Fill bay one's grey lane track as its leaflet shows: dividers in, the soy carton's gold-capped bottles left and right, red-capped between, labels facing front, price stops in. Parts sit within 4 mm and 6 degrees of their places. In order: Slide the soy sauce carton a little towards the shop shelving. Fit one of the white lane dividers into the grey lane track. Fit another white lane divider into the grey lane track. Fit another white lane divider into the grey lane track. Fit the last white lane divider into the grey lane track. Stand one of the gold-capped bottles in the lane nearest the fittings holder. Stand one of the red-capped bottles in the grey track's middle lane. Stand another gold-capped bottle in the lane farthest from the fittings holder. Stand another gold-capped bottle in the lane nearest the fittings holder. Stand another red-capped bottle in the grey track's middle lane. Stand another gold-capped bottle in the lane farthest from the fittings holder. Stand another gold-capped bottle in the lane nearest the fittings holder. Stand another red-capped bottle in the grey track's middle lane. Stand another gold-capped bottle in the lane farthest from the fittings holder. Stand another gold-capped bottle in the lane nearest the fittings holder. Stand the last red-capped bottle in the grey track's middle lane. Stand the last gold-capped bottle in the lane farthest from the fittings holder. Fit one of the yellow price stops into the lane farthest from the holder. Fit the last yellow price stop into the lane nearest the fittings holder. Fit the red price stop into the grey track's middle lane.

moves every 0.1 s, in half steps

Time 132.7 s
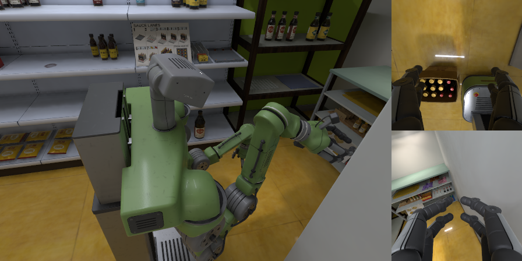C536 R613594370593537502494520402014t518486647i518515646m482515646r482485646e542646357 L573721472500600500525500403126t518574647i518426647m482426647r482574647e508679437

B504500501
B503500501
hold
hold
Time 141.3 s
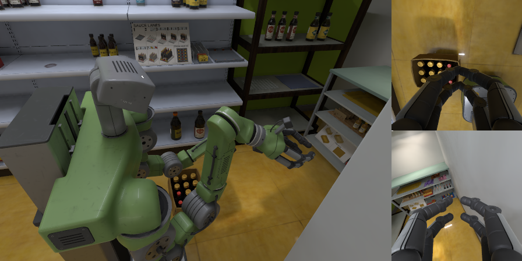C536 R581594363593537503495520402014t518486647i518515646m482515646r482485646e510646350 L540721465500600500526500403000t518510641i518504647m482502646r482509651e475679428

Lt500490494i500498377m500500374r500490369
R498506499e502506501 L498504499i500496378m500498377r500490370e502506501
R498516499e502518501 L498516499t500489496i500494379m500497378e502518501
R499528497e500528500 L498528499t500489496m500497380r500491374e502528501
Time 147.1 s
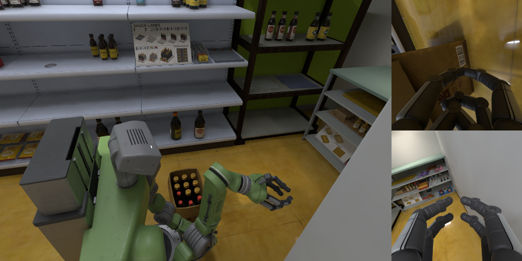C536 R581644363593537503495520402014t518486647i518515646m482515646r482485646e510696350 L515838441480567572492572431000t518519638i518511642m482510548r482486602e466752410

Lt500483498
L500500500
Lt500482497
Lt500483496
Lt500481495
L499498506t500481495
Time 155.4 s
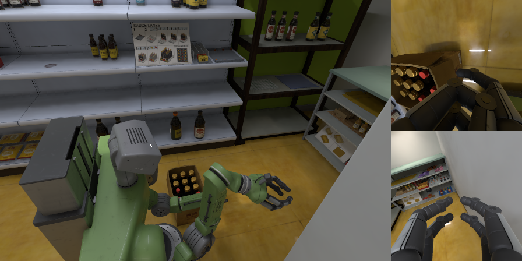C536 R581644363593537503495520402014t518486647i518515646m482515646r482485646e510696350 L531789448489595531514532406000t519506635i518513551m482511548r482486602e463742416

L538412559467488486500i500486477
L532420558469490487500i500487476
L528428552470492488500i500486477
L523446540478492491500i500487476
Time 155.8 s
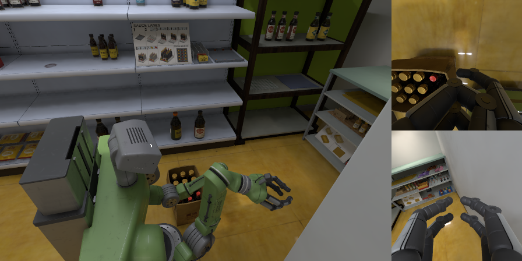C536 R581644363593537503495520402014t518486647i518515646m482515646r482485646e510696350 L538773459497600507523507403000t519506635i518513551m482511548r482486602e472732424

L514464525486494493500i500486477
L507480512i500487476
Li500486477
L500498500500500500500i500487476
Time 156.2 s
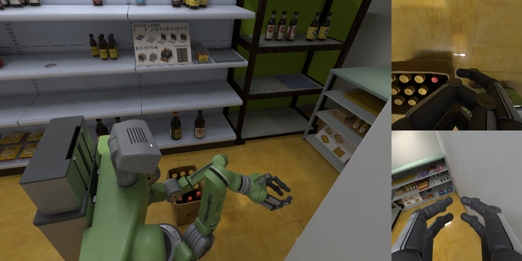C536 R581644363593537503495520402014t518486647i518515646m482515646r482485646e510696350 L540768462500600500526500403000t519506635i518513551m482511548r482486602e475727428

Li500486477
Lt500497498i500488477m500487479r500513419
Lt500501501i500495479m500494481r500506421
Lt500515508i500516503m500516504r500482450
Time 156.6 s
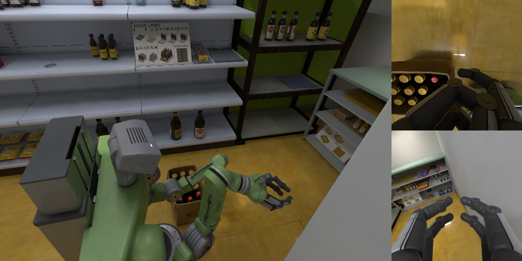C536 R581644363593537503495520402014t518486647i518515646m482515646r482485646e510696350 L540768462500600500526500403000t519510636i518514551m482511548r482486602e475727428

Lt500542514i500517553m500519553r500483499
Lt500556509i500478595m500481596r500523539
Lt500553501i500414596m500416599r500588544
Lt500533495i500397572m500410578r500592530
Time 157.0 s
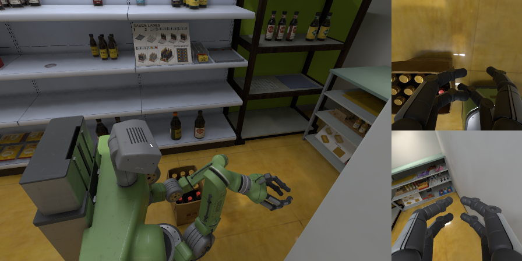C536 R581644363593537503495520402014t518486647i518515646m482515646r482485646e510696350 L540768462500600500526500403039t519565648i518510636m482514621r482510643e475727428

Lt500515497i500412510m500410527r500566504
Lt500503499m500460491r500532492
Li500491496m500486494r500512495
R499496497 L500494500t500497501m500496498r500504498
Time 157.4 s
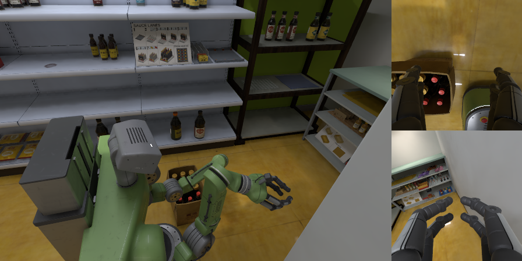C536 R581644363593537503495520402014t518486647i518515646m482515646r482485646e510696350 L540768462500600500526500403126t519578645i518424647m482424647r482578646e475727428

R499488497 L500486500i500500501r500499500e496474498
R498476499 L498476499t500498501
R496464498e498466499 L498464499i500501501m500501501r500498501e498460499
R498456499e498458499 L498458499t500498500i500502500m500502500r500499500e500456500
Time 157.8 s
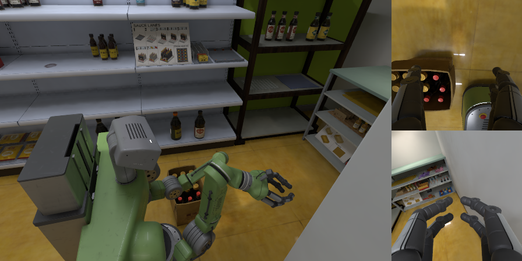C536 R581640363593537503495520402014t518486647i518515646m482515646r482485646e510691350 L540764462500600500526500403126t519576646i518423647m482423647r482577646e475722427

R499444497e500446500 L500444500t500499500i500502500r500499500e502448501
R498442499e502446501 L498442499r500499500e502448501
R498446499e502448501 L500444500t500500501r500499500e502448501
R498454499e502454501 L498452499t500499501e502452501
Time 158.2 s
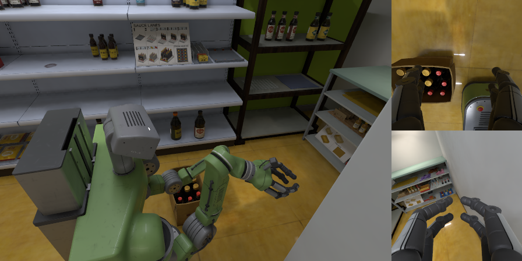C536 R581626363593537503495520402014t518486647i518515646m482515646r482485646e510680350 L540751462500600500526500403126t519575646i518425647m482425647r482575647e475710428

R499456497e502458501 L498456499m500501500e502456501
R499456497e500458500 L501456498i500501500r500499500e502458501
R496458498e500460500 L501458498e502458501
R496458498e500460500 L498456499e500458500
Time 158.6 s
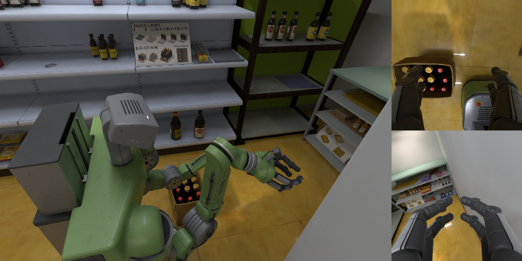C536 R581618363593537503495520402014t518486647i518515646m482515646r482485646e510670350 L540742462500600500526500403126t519574647i518426647m482426647r482574647e475701428

R498456499e500458500 L498456499e500458500
R499456497e500456500 L500454500e502458501
R499458497e502458501 L500458500e502458501
R498460499e502460501 L498458499e500460500
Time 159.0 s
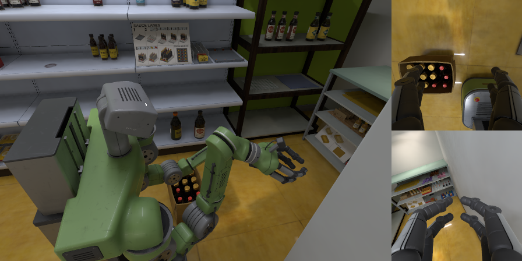C536 R581608363593537503495520402014t518486647i518515646m482515646r482485646e510661350 L540733463500600500526500403126t519574647i518426647m482426647r482574647e475692428

R498460499e500462500 L498460499e500462500
R498460499e500462500 L499460497e502462501
R499462497e500462500 L499462497e502462501
R499462497e502462501 L498460499e502462501
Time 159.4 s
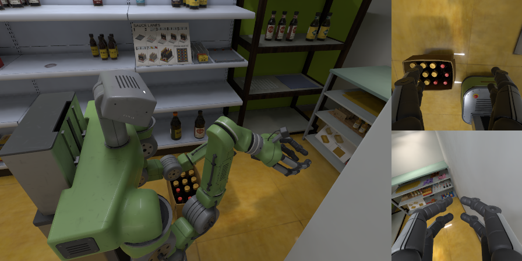C536 R581601363593537503495520402014t518486647i518515646m482515646r482485646e510653350 L540725462500600500526500403126t519574647i518426647m482426647r482574647e475684428

R496462498e502464501 L500462500e502464501
R496468498e500470500 L500468500e500466500
R498480499e497480496 L498480499e499476497
R499492497e499492497
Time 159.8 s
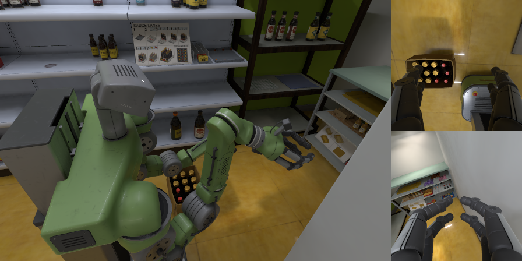C536 R581595363593537503495520402014t518486647i518515646m482515646r482485646e510647350 L540719462500600500526500403126t519574647i518426647m482426647r482574647e475677427

Re501498498 Le500498500
hold
hold
hold
B504499504
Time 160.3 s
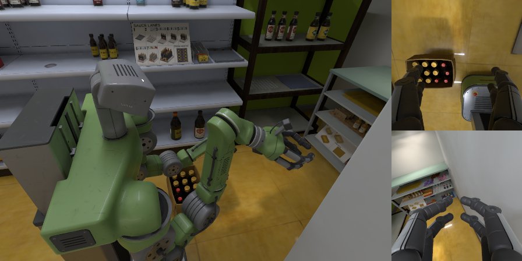C536 R581595363593537503495520402014t518486647i518515646m482515646r482485646e510647349 L540719462500600500526500403126t519574647i518426647m482426647r482574647e475676427

B516498515
B530496528
B542495539
B548495545
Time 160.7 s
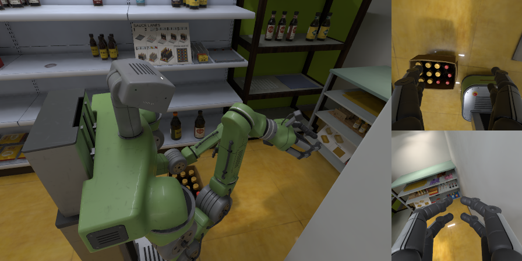C536 R594595377592537512504521402014t518486647i518515646m482515646r482485646e522647356 L544719473500600500534500406126t519574647i518426647m482426647r482574647e481677431

B549495546
B543495540
B531496530
B516498517
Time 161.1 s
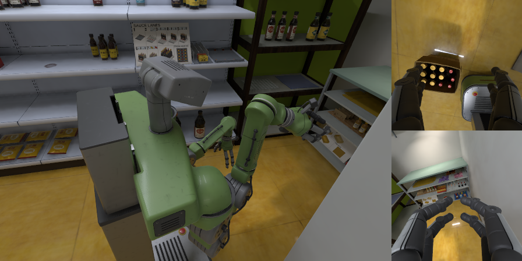C536 R609596397590537521514520403014t518486647i518515646m482515646r482485646e539647369 L548720486500600500544500410126t519574647i518426647m482426647r482574647e490676438

B507499505
B507499500
B514498499
B523497500
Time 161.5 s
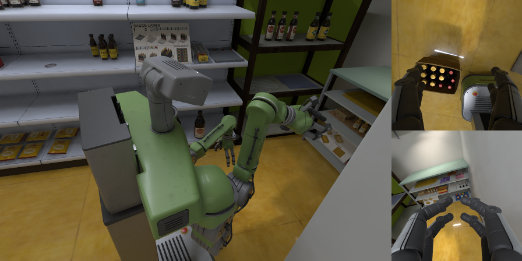C536 R609594397591536522515521403014t518486647i518515646m482515646r482485646e543647371 L550719487500600500545500410126t519574647i518426647m482426647r482574647e493676440

B532495500
B539494500
B544494500
B549493500
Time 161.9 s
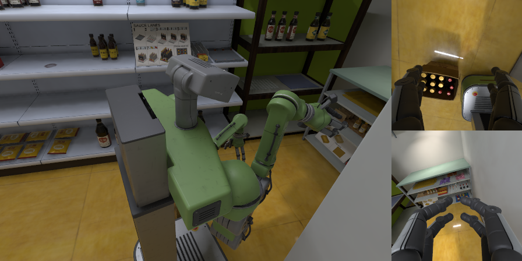C536 R628595404590537522515520403014t518486647i518515646m482515646r482485646e559647376 L568719493500600500545500410126t519574647i518426647m482426647r482574647e508676445

B554492500
B558491500
R501500498 L501498498 B561491500
B563491500
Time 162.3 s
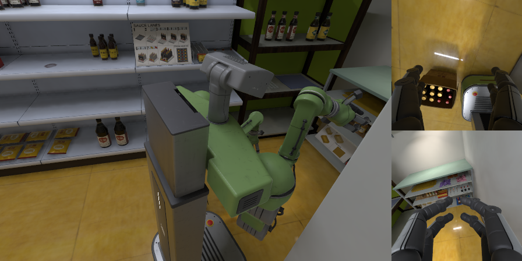C536 R652595412590537522515520403014t518486647i518515646m482515646r482485646e582647383 L592719501500600500545500410126t519574647i518426647m482426647r482574647e532676453

B564491500
B563491500
B562491500
B560491500
